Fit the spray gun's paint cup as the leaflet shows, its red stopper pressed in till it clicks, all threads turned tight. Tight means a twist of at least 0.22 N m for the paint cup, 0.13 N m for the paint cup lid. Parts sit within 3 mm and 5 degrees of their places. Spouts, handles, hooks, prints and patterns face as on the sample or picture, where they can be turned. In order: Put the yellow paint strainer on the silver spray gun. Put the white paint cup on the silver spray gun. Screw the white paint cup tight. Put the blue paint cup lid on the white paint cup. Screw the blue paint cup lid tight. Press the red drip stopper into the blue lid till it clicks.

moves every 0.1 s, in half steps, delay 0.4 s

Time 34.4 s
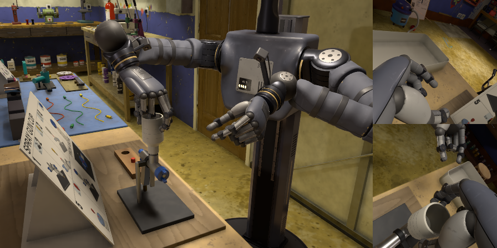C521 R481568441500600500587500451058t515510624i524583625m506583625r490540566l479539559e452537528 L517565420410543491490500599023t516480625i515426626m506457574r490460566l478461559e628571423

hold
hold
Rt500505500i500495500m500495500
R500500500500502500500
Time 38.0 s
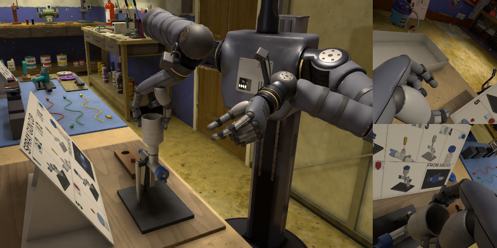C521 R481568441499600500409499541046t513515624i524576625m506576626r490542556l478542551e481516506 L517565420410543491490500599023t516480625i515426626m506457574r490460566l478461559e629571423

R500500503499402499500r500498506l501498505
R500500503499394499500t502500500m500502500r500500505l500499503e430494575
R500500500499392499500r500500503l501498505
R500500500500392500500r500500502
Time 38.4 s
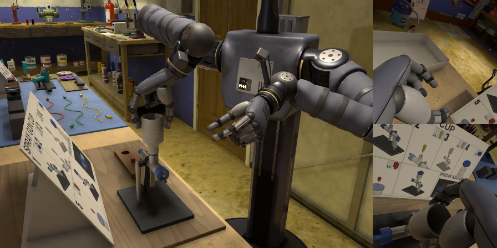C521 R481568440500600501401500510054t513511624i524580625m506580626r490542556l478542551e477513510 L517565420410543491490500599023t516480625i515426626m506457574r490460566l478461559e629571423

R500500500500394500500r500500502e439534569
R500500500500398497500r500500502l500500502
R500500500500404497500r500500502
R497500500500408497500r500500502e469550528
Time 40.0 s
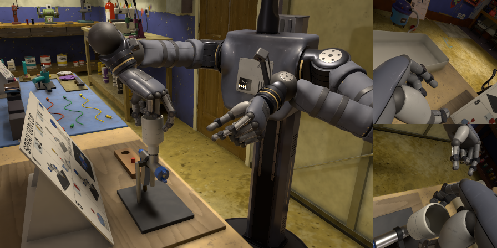C521 R481568441501600501596500471057t515510624i524583625m506583626r490541566l479539559e456539521 L517565420410543491490500599023t516480625i515426626m506457574r490460566l478461559e628571423

Rt500505500i499496500m500496500
Rt500506500i499495500m500495500
R500500500500502500500i500495500m500495500
R499500501500508500500t500499500i500495500m500494500
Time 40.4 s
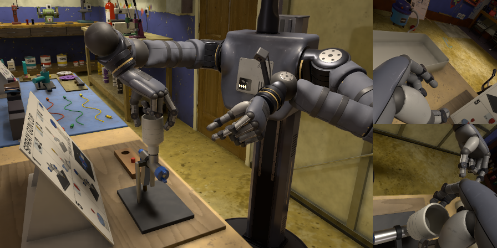C521 R481568441501600501598499483057t515510624i524583625m506583626r490541566l479539559e461539516 L517565420410543491490500599023t516480625i515426626m506457574r490460566l478461559e628571423

R500500500500516500500t500499500i500499500m500494500e486494518
R500500500500534500500t500501500m500499499
R499500501499558501500t501510499i500497499m500498498r500500499l500500499
R497500503499582501500t502518498i499492499m500494498r500500497l500500497
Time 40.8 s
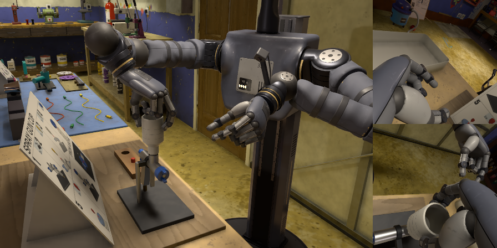C521 R481568441501600501598500481048t515514624i524578625m506578626r490541566l479539559e460539516 L517565420410543491490500599023t516480625i515426626m506457574r490460566l478461559e629571423

R499500501500598500500t502522497i499490499m500491498l501500497e458478573
R501498501500598500500t502519497r500500497e471456567
R503498500500592500500t502520496i499488498m500489497r500500497l501501498e486444550
R503500500500590500500l501500498
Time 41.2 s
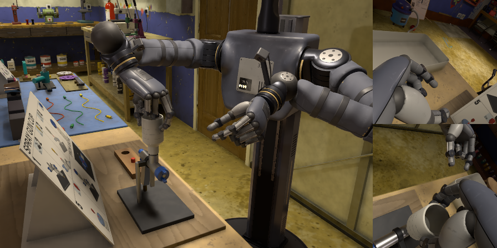C521 R481568441500600501586501450046t515515624i524577625m506576625r490541565l478539559e455538524 L517565420410543491490500599023t516480625i515426626m506457574r490460566l478461559e629571423

R503500500500590500500r500500497l500500498
R503500500500592500500m499490498l500500498e521440497
R503498500501594501500r500501497l500500498
R503498500501598501500
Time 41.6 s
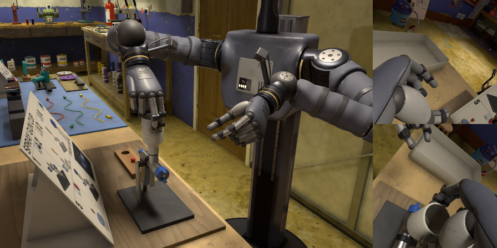C521 R481568441500600501532501405045t514516624i524576625m506576625r490541561l479540555e448530537 L517565420410543491490500599023t516480625i515426626m506457574r490460566l478461559e629571423

R501500499500604503500l500501498e554452443
R501500499500606503500r499501498
R503498497501608501500e572472424
R502500496503610500500
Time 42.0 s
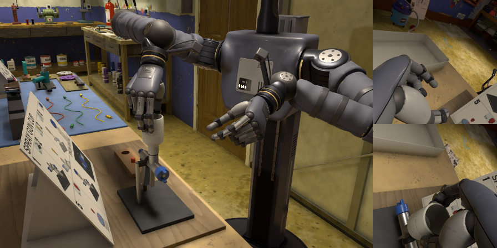C521 R481568441501600501464501407044t514516624i524576625m506576625r490541558l479540553e452518537 L517565420410543491490500599023t516480625i515426626m506457574r490460566l478461559e628571423

R502500496503610503500t504521496r500501499l500501500e583490422
R501498499503606503500
R503498497501590501500
R502498496501570501500e535544452
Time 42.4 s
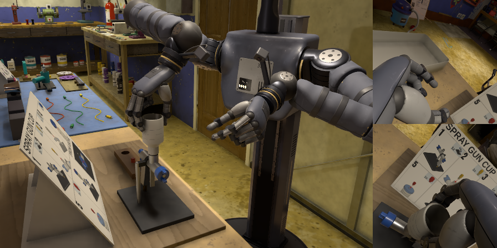C521 R481568441501600500408501461044t513516624i524576625m506575625r490542556l478541551e464510525 L517565420410543491490500599023t516480625i515426626m506457574r490460566l478461559e628571423

R501498499501540499500
R501498499501514499500
hold
hold
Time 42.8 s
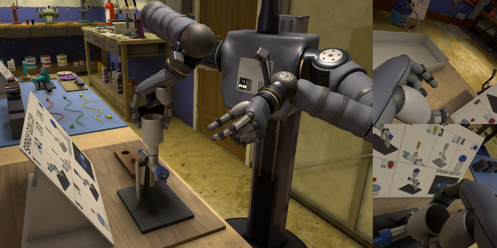C521 R481568441500600500405500531045t513516624i523576625m505576625r490543556l478542551e479511510 L517565420410543491490500599023t516480625i515426626m506457574r490460566l478461559e628571423

R500500500
hold
hold
hold
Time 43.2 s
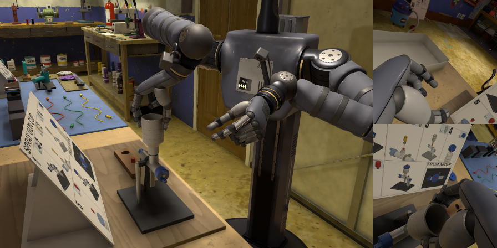C521 R481568441500600500409500542045t514516624i524576625m505575625r490543556l478542551e481516507 L517565420410543491490500599023t516480625i515426626m506457574r490460566l478461559e629571423

R500500500500500500500
hold
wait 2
R500500497t503515498i499493499m500493498
R500498494501498499500t501504500i500498500m500498500e500508497
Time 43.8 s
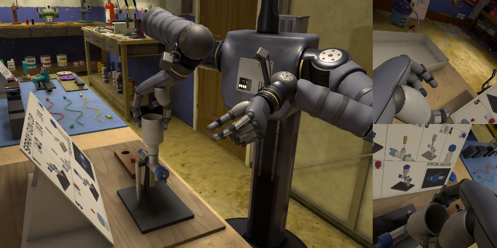C521 R481568441500600500409500542044t514516624i524576625m505575625r490543556l478542551e480516507 L517565420410543491490500599023t516480625i515426626m506457574r490460566l478461559e629571423

R502498496500494500500t500499500i500501500m500501500e496508498
R500500497500488500500t500498500i500502500m500502500e494496505
R500500497500468500500t501497500i500503500m500503500
R501498499500444500500t501496500i500504500m500505500r500500501e471476534
R501498501500418500500i500504500m501506500r500499502l500500503
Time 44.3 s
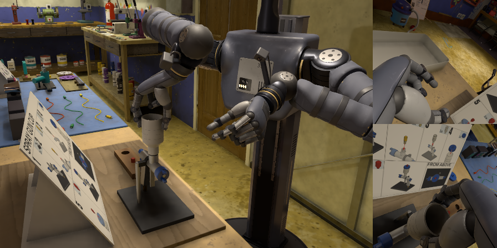C521 R481568441500600500409500542046t514515624i523576625m505576626r490543556l478542551e480516507 L517565420410543491490500599023t516480625i515426626m506457574r490460566l478461559e629571423

R500498503500400500500r500498506l500499504
R499500501500394497500m501501500r500499504l501498506e431494573
R499500501500394497500t501500500r500499506
R500500500499392499500t500501500r500499505l500500502
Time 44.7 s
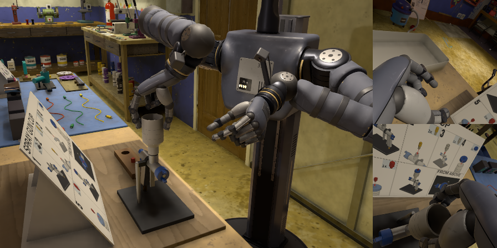C521 R481568440500600500402500518053t514512624i523580625m505580626r490543556l478542551e477514510 L517565420410543491490500599023t516480625i515426626m506457574r490460566l478461559e629571423

R500500500499392499500r500499503l500500502e439532569
R499500501499398499500r500500502
R499500501499404499500
R500502500499408499500
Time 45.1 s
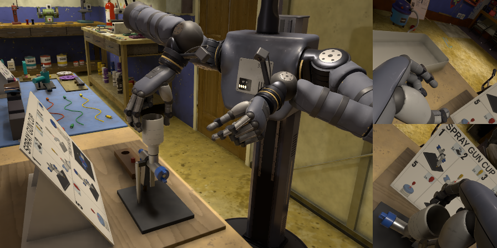C521 R481568441500600501417501444058t515510624i523582625m506583626r490541562l479540557e462513525 L517565420410543491490500599023t516480625i515426626m506457574r490460566l478461559e629571423

R499500499500410497500l501499501
R499500499501410499500
R499502499500408500500
R500502500500404500500
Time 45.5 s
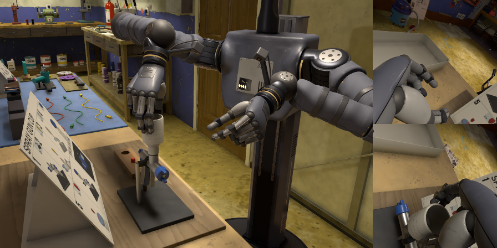C521 R481568441500600501481501402057t515511624i523582625m507583626r490540566l478540559e451521538 L517565420410543491490500599023t516480625i515426626m506457574r490460566l478461559e629571423

R500500500499400499500
R500500500499398499500
R500502500500410500500
R503500500500428500500e550492436
